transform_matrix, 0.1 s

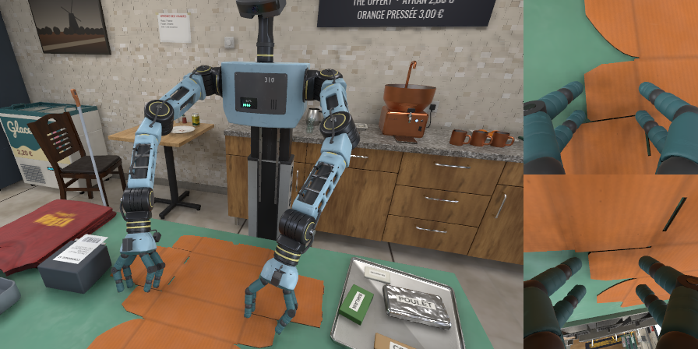R 675 -171 811, 49 21 -85, -10 98 18, 60, tips 18 -39 131, 19 38 131, -19 38 131, -19 -38 131. L 675 171 811, 50 -20 -84, -11 -98 17, 59, tips 19 38 131, 19 -37 131, -19 -38 131, -19 38 131. Base. Camera 1094 264 1364, -88 -23 -41, -26 97 2
right matrix: -0.864 -0.103 0.494 0.675 0.000 0.979 0.206 -0.171 -0.504 0.178 -0.845 0.811; gripper: 0.060; thumb: 0.018 -0.039 0.131; index: 0.019 0.038 0.131; middle: -0.019 0.038 0.131; ring: -0.019 -0.038 0.131
left matrix: 0.861 -0.110 0.496 0.675 -0.008 -0.979 -0.205 0.171 0.508 0.172 -0.844 0.811; gripper: 0.059; thumb: 0.019 0.038 0.131; index: 0.019 -0.037 0.131; middle: -0.019 -0.038 0.131; ring: -0.019 0.038 0.131
base: 0.000 0.000 0.000

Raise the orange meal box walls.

right matrix: -0.867 -0.101 0.488 0.649 0.005 0.978 0.210 -0.167 -0.499 0.185 -0.847 0.806; thumb: 0.019 -0.038 0.131; index: 0.019 0.039 0.131; middle: -0.019 0.039 0.131
left matrix: 0.865 -0.107 0.490 0.649 -0.001 -0.977 -0.212 0.166 0.501 0.183 -0.846 0.806; index: 0.019 -0.038 0.131; middle: -0.019 -0.039 0.131
